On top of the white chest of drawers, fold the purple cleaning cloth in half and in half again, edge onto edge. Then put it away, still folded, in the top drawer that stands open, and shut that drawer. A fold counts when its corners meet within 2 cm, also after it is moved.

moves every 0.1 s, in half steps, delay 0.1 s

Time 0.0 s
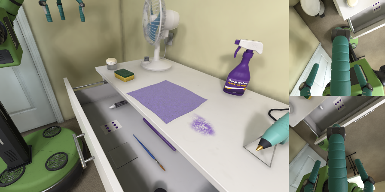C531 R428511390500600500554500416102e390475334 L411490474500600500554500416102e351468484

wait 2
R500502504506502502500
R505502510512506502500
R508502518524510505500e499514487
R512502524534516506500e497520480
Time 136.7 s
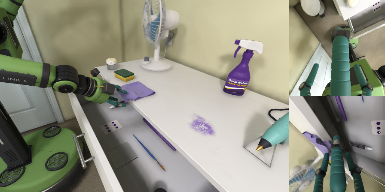C531 R474580371557564552453577457050e383515313 L412490474500600500554500416102e351468484

R514494509495510507500
R507492505496508505490
R502492501496506505500
R499496497493506508492
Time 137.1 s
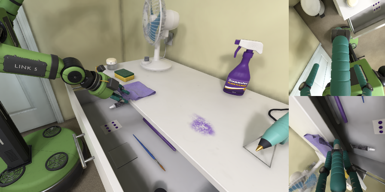C531 R477579373557567547448574457030e388513316 L411490474500600500554500416102e351468484

R501496498491506512500
R499500497488506515493
R503498499487506517500
R503498499487506519494
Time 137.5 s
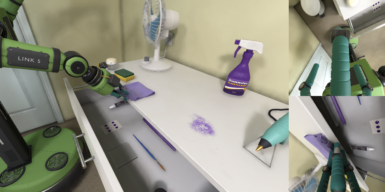C531 R477577373555572542443569456016e389512316 L411490474500600500554500416102e351468484

R507494503489504517500
R507492505491502514495
R509490505495500509495
R505492504495500507500
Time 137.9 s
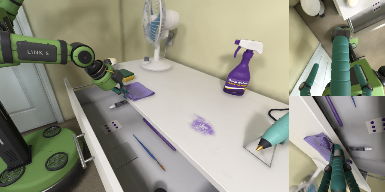C531 R478576373549580535435560453006e392514318 L411490474500600500554500416102e351468484

R505492504
R505490504
R505482504504500495500
R507472505509500488500
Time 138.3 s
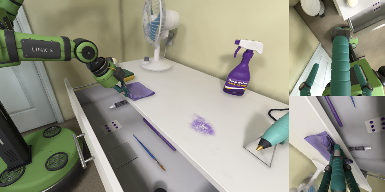C531 R479574374547582534433557452005e394515319 L411490474500600500554500416102e351468484

R505476504509500488500
hold
hold
hold
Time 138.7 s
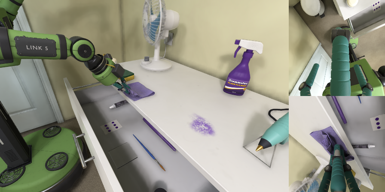C531 R480571375551578537437563455005e392514318 L411490474500600500554500416102e351468484

hold
R507480503501500498500
R514460507501500496500
R524444515504500495500
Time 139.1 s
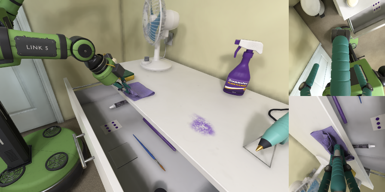C531 R480569375551577537437563455005e392514318 L411490474500600500554500416102e351468484

R529444519
R536448524500500500500
R541452526497500503500
R546456530496500505500
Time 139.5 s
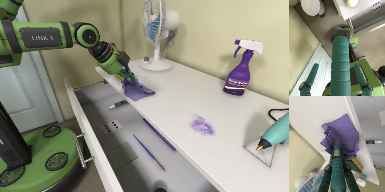C531 R485560378552576538438564455005e395515319 L411490474500600500554500416102e351468484

R546462530496500505500
R535476521
R517488513
hold
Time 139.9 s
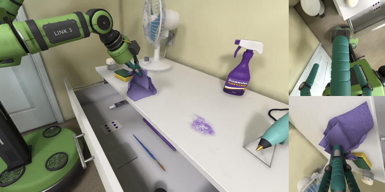C531 R492554382550579536436562454005e405521326 L412490474500600500554500416102e351468484

R498498499
hold
hold
hold
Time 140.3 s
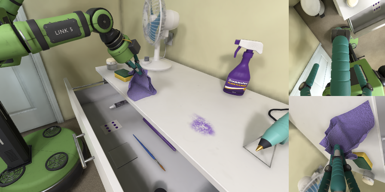C531 R493554383550578536436562454005e405521326 L411490474500600500554500416102e351468484

hold
R477516493503498497500
R455532490505498493500
R437548485508496490500
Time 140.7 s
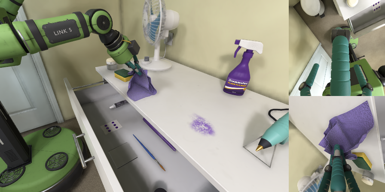C531 R491555382551578537437563454005e404521326 L412490474500600500554500416102e351468484

R439552486509494488500
R449554483511494489500
R461554479511492487500
R472550477514492486500
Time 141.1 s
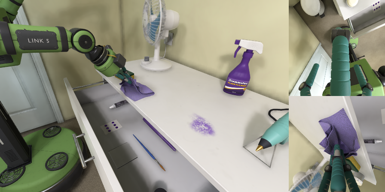C531 R481564380555572542443569456005e393514318 L411490474500600500554500416102e351468484

R480546473514492484500
R486538474514494484500
R493530472513496483500
R499518480509498488500
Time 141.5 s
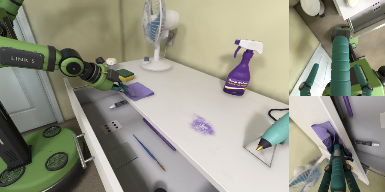C531 R477572375559563551452578460005e387511315 L411490474500600500554500416102e351468484

hold
hold
hold
hold
hold
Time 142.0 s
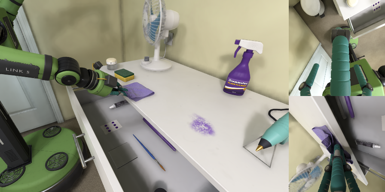C531 R477573373561559553455581462005e385513314 L411490474500600500554500416102e351468484

hold
R500498500
hold
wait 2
R499502497497498501511
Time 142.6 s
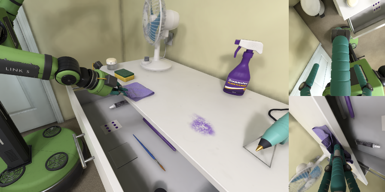C531 R477573373561559553455581462005e385513314 L411490474500600500554500416102e351468484

R500506496496496505525
R500510496
R501512498499498504513
R498516499
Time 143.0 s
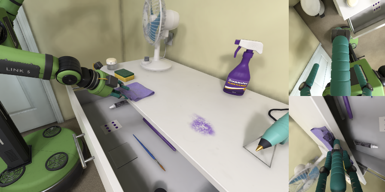C531 R477574373559561553454579460030e385513314 L411490474500600500554500416102e351468484

R496518499500500500509
R493522497
R493522497
R491520497
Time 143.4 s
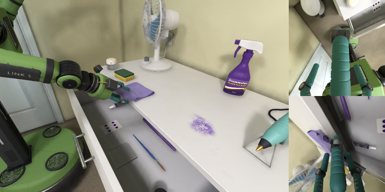C531 R477577372559562553454579459050e386514314 L411490474500600500554500416102e351468484

R491518495
R493512495
R497506497500500500503
R500502500
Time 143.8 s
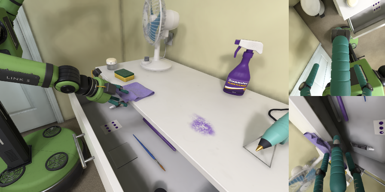C531 R475580372559561553454579459050e385515314 L411490474500600500554500416102e351468484

hold
hold
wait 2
R501494498497502501494
R501488496497504503481
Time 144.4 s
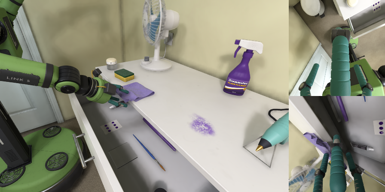C531 R475580372559562553454579459053e385515314 L411490474500600500554500416102e351468484

R500482496497506503500
R499482497497506503488
R497484497497504503500
R499486497497502501490
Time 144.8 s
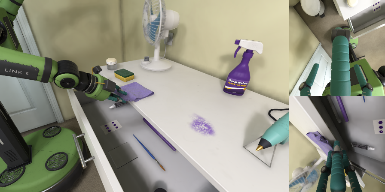C531 R475578371559563550451577459023e385511315 L411490474500600500554500416102e351468484

R499490497499500502490
R500490500500500500487
R502490501
R505490504
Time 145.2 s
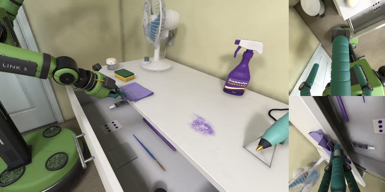C531 R475576371559564549450576459005e385510315 L411490474500600500554500416102e351468484

R505492504
R505490504
R505480504
R509466505
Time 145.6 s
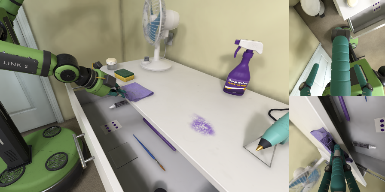C531 R476574371559564548450576459005e385509315 L411490474500600500554500416102e351468484

R514454509499500504500e502502501
R519450511496502505500
R515462510496502505500
hold
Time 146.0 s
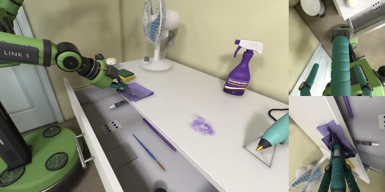C531 R478566373558566547449575458005e385509315 L411490474500600500554500416102e351468484

hold
hold
hold
hold
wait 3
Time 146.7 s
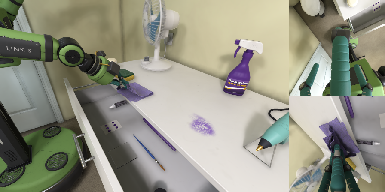C531 R479565373558567547448574458005e386509315 L411490474500600500554500416102e351468484

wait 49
R504496501
R515484510496500505500
R530468518493498508500
R541456526489498513500
R548454531488498515500
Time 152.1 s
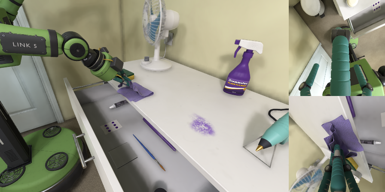C531 R482562375556570545446572456005e388510316 L411490474500600500554500416102e351468484

R552456537487500517500
R556462538486500516500
R557472541486500516500
R556484540486500516500
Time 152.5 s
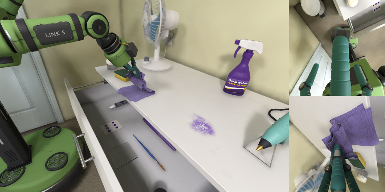C531 R491554381548578540440562450005e401519323 L411490474500600500554500416102e351468484

R551496540488500515500
R545502538489500511500
R539510534490500509500
R532512529491500507500
